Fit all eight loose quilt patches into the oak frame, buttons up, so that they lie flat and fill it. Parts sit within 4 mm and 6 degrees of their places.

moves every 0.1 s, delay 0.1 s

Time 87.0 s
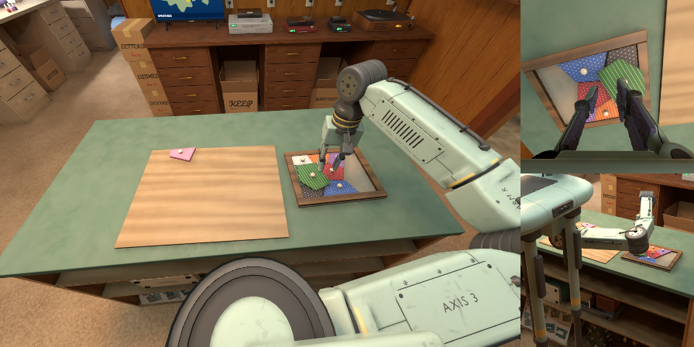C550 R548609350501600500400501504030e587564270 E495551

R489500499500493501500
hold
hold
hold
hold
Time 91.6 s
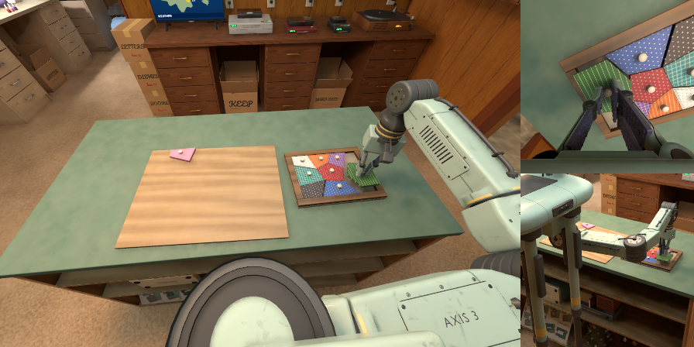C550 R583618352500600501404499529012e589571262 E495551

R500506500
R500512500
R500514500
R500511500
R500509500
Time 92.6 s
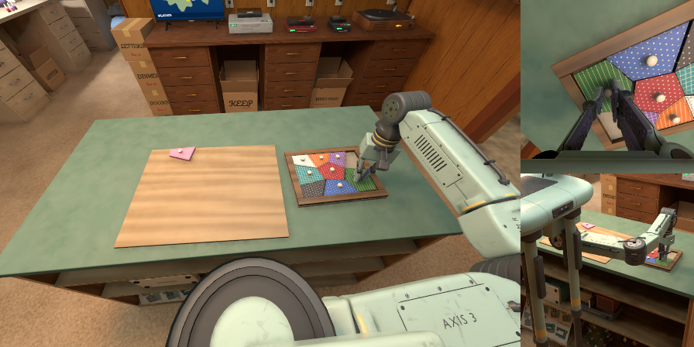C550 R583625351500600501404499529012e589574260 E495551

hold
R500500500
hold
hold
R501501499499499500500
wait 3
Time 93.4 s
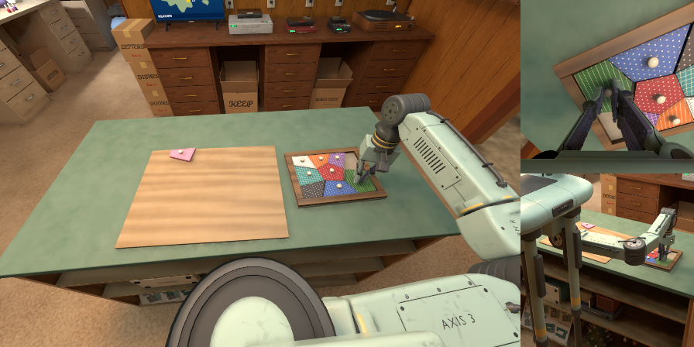C550 R584626351500600500404500528012e589574261 E495551

R500501500500500500513
hold
hold
hold
hold
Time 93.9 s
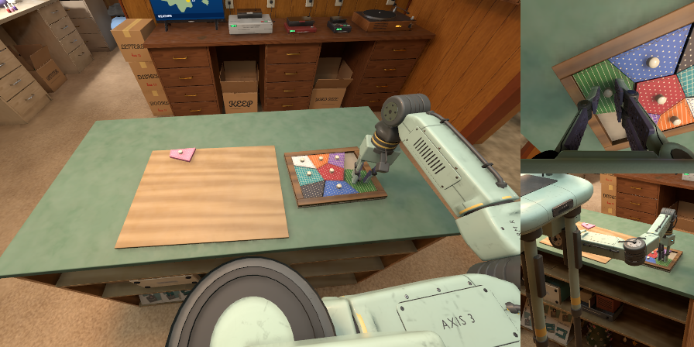C550 R584626350500600500404500528025e589574261 E495551

hold
R500496500
R500488500
R496480501500501500505
R488477502
R475477505500502500500
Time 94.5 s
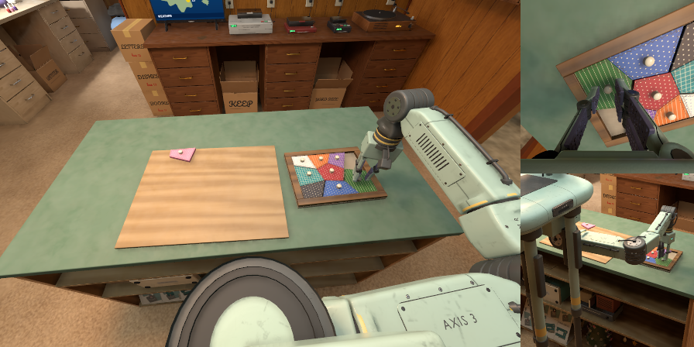C550 R583620351500600500404499529027e589571262 E495551

R461482508500504500500e497487513
R449487511500505500500e495487521
R443493512500506500500e494492525
R439496513500506500500e492495531
R439499512500506500500e491495531
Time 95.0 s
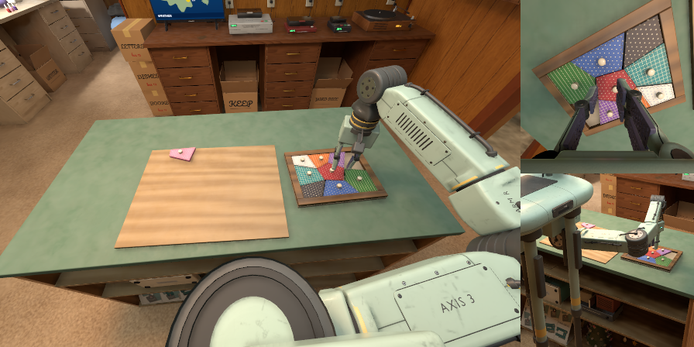C550 R560613356500600501407500536030e587566272 E495551

R438500512500506501500e488494535
R440500512500506501500e486495536
R439500513500506501500e483496539
R438500513500506501500e480495540
R439500512500505500500e477493540
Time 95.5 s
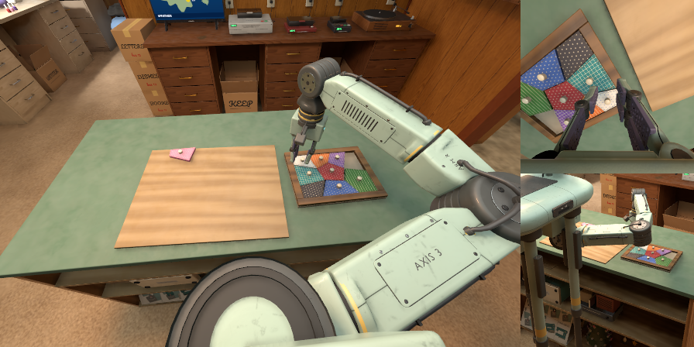C550 R528612363500600500411500546030e579563291 E495551

R439500512500505500500e473496542
R438500513500506501500e469495542
R438500513500506501500e467495540
R439500512500506501500e464495538
R438500512501506500500e461496537
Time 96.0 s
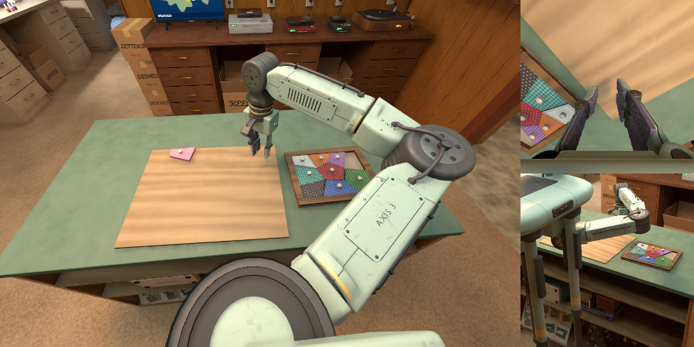C550 R496612369500600499416500555030e563560313 E495551

R440500513501506500500e458498535
R440500513501506500500e456497532
R438500513500506501500e452497530
R439500512500506501500e450497527
R438500512501506501500e448499524
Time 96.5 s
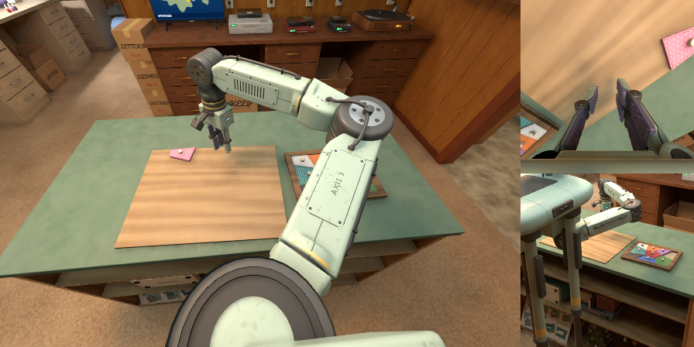C550 R465612376500600499423501564030e538558330 E495551

R439500512501506500500e445500521
R442501512501505500500e445501517
R445502512501505501500e448502513
R456503510501504501500e458503508
R469503507501503501500e469501505
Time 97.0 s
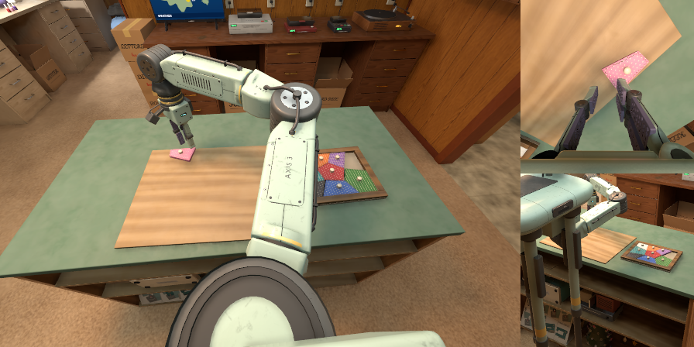C550 R436613382500600499430501571030e512559338 E495551

R483503504e484502502
hold
hold
hold
R500500500500500500500
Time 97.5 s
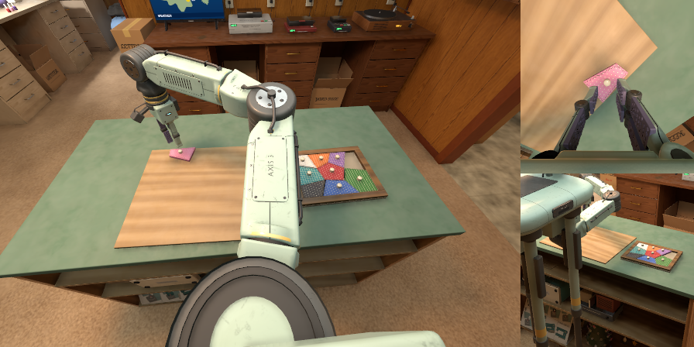C550 R429613384500600500431500572030e508559339 E495551

hold
R500500500
R500505500
R500513500
R500521500
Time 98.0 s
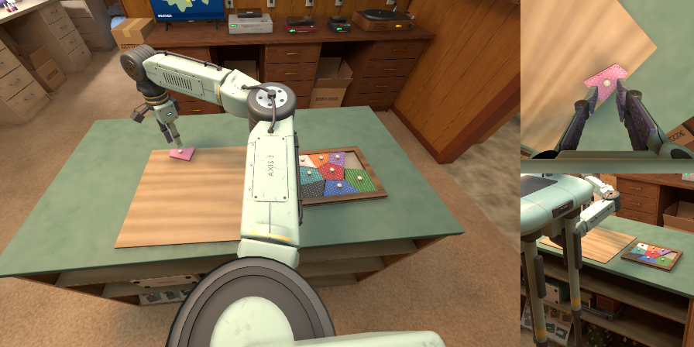C550 R429615384500600500431500572030e507560339 E495551

R500523500
R500520500
R500514500
R500508500
hold
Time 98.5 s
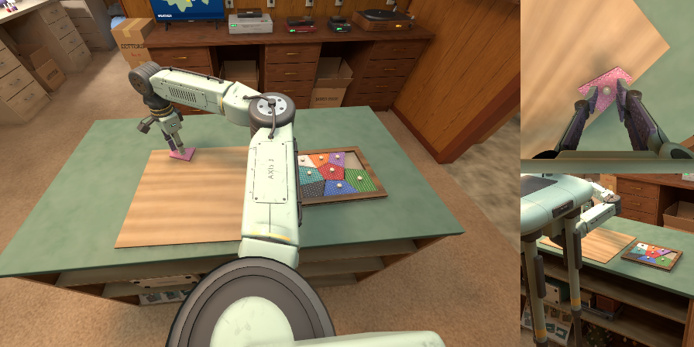C550 R429624384500600500431500572030e508565340 E495551

hold
R500500500500500500481
hold
hold
hold
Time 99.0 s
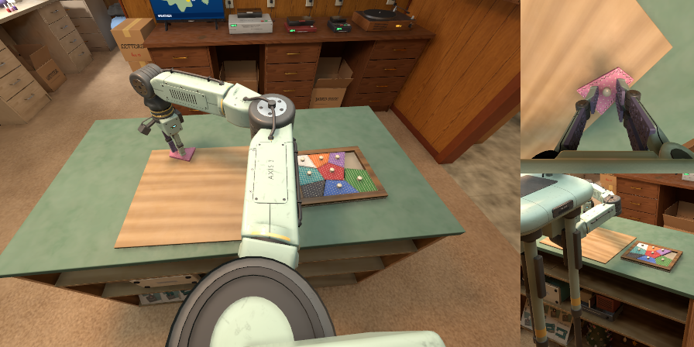C550 R429625384500600500431500572021e508565340 E495551

hold
hold
R500499500
R500494500e500493499
R500487500
R500481500
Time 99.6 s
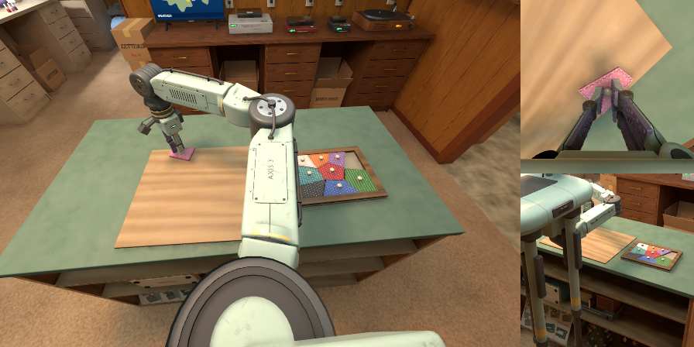C550 R429623384500600500431500572012e508563339 E495551

R500479500
R500486500
R500494500
hold
hold
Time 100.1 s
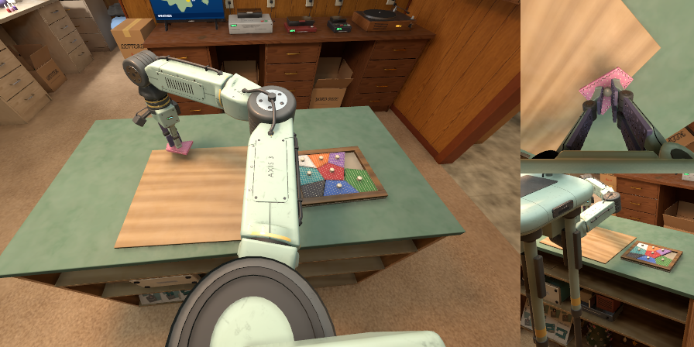C550 R429617384500600500431500572012e508561339 E495551

R508495499500502500500
R518491499500505500500
R533489499500510500500e531491494
R545492498500513500500e541491491
R556495497500516500500e550493487
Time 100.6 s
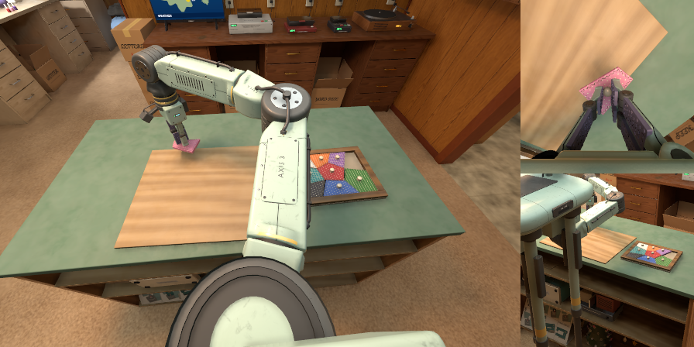C550 R441613383500600501440500580012e519558337 E495551

R561498496499518500500e554497483
R561499497499518500500e550497481
R562499497499518500500e548496478
R563500497499519500500
R562500496499519500500
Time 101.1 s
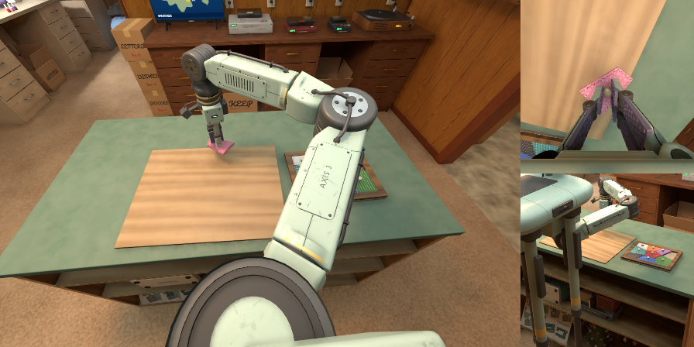C550 R473612381499600500469499595012e545556326 E495551

R562500496499518499500e540498472
R562500497500518499500e537497471
R561500497500518499500e534498470
R562500496499518500500e532500469
R562500497499518500500e529500469
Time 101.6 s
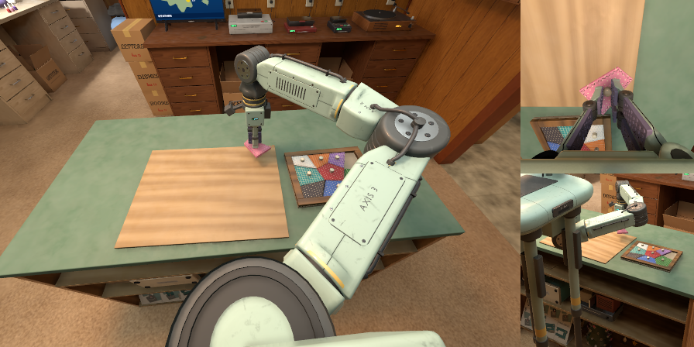C550 R504612379500600500501500600012e564556311 E495551

R562500497500518500500e526499469
R561500497500518499500e523500470
R562500496500518499500e520500472
R561500497500518500500e517500474
R561500497500518500500e514500477
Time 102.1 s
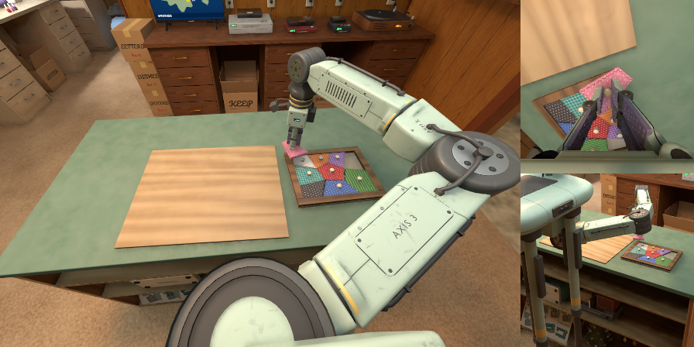C550 R536613377499600500533500595012e576556295 E495551

R563500497499519499500e513501476
R562500496500518499500e511501479
R561501496500518499500e509502482
R561502497500518500500e507502486
R558503497500517500500e505502490
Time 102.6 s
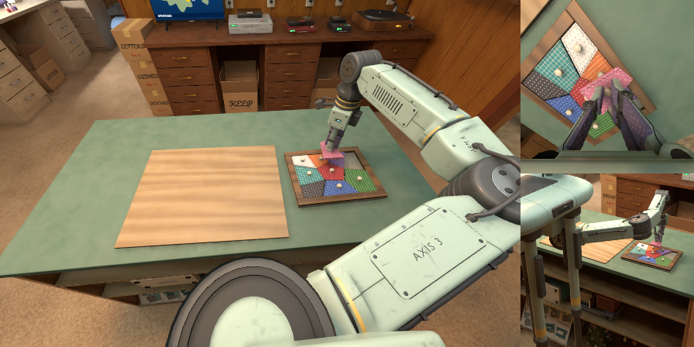C550 R568613374499600500561500579012e581557285 E495551

R552504497500515499500
R537504498500511499500
R524505499500507499500
R511508499
R503511500
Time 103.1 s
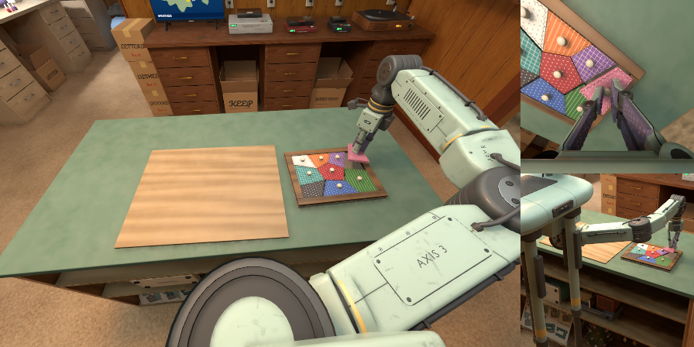C550 R585615373500600500574500567012e582560283 E495551

R500508500
hold
hold
R499506500500501500500
R499512501
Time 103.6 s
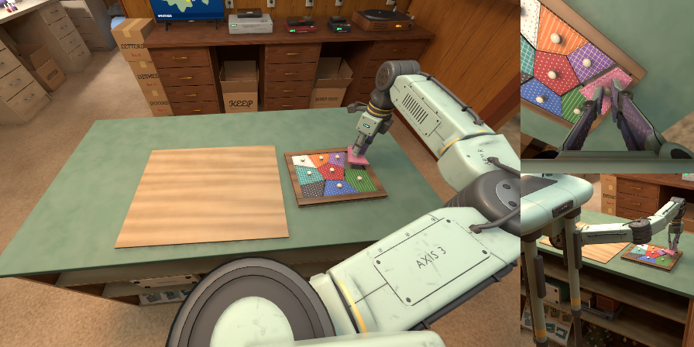C550 R585618373500600500574500567012e582561283 E495551

R499514501500501500500
R500512500e501504499
R500509500e500500500
R501507500e500500501
R500505500e500501501
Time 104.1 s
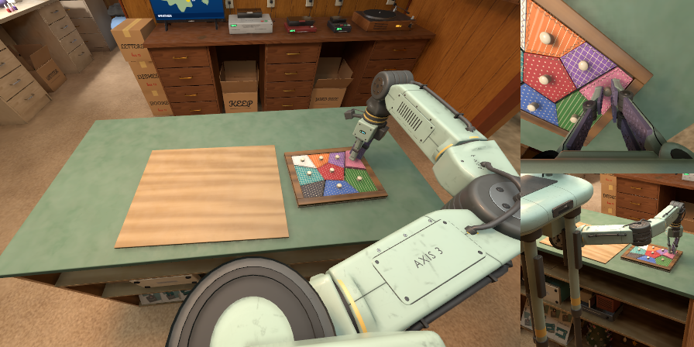C550 R585624374500600500575500566012e583563283 E495551

R500504500e501504499
R500502500e501504499
hold
hold
hold
R500500500500500500514
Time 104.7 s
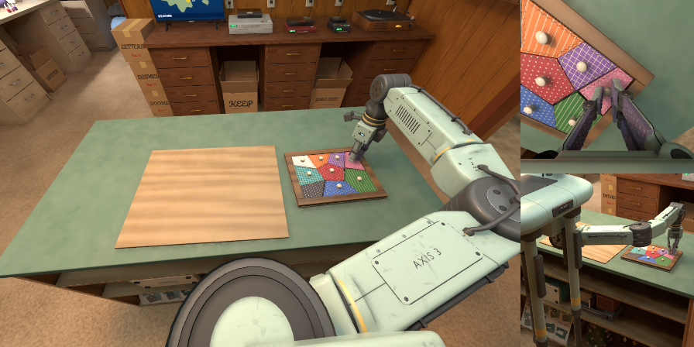C550 R585625373500600500575500566012e583564283 E495551

hold
hold
hold
hold
hold
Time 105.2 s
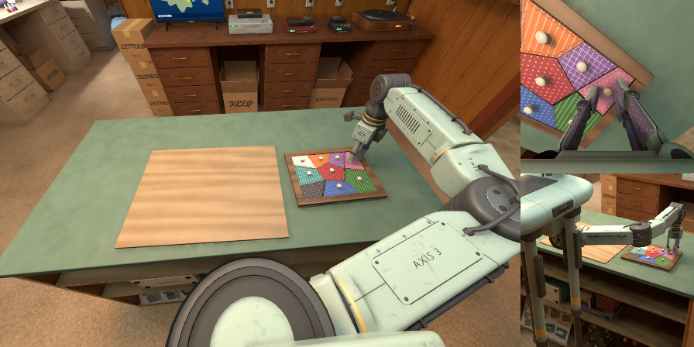C550 R585625373500600500575500566026e583564283 E495551

R500496500
R500488500
R499482498500500500504
R496482496
R490479491e500485493
R483472486e501481487
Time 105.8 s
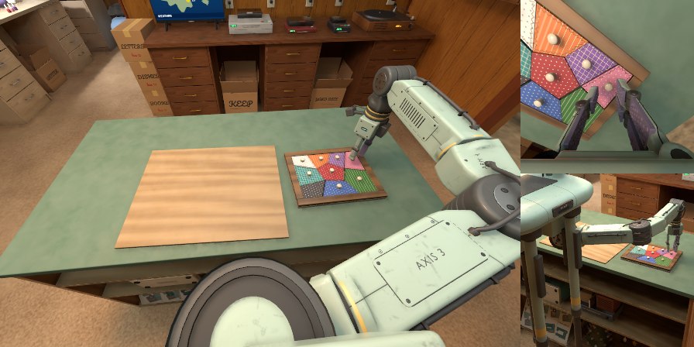C550 R584618372500600500575500566030e583560281 E495551

R478463482e501479484
R476457479e500477483
R476457479e498476484
R477459480e497477486
R481467484e497482489
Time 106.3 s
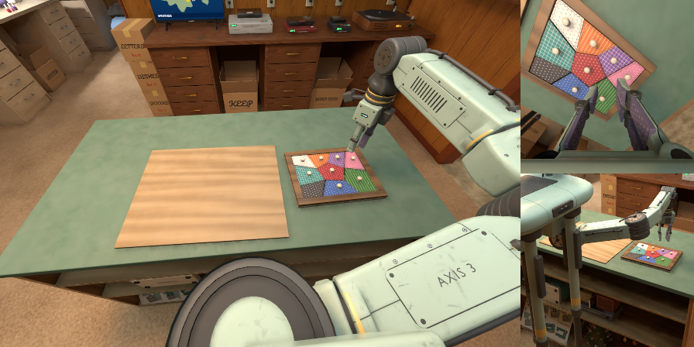C550 R572598363501600501575499566030e583548272 E495551

R487478489
R493488494
R497495498
hold
hold
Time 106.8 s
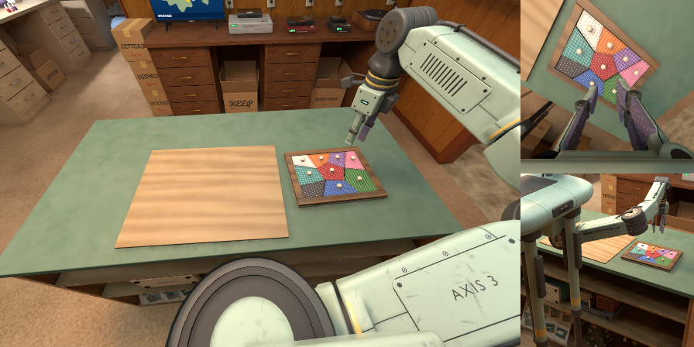C550 R568590359500600500575500566030e582545271 E495551

R500500500
hold
hold
hold
hold
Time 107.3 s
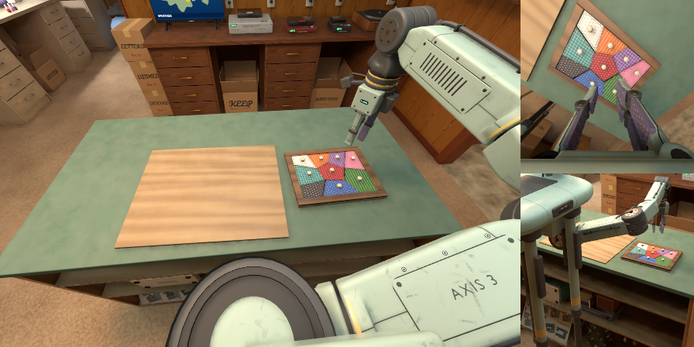C550 R568590359500600500575500566030e582545271 E495551

hold
hold
hold
hold
hold
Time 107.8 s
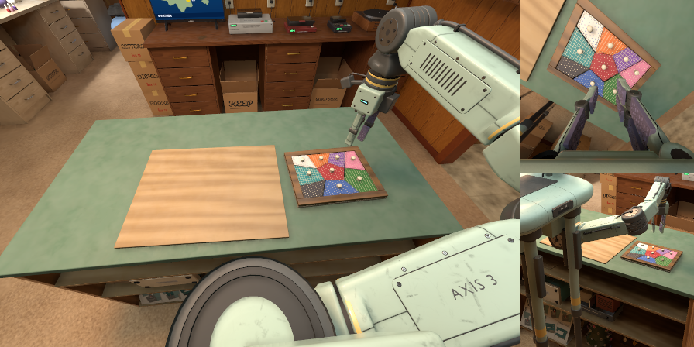C550 R568590359500600500575500566030e582545271 E495551

done
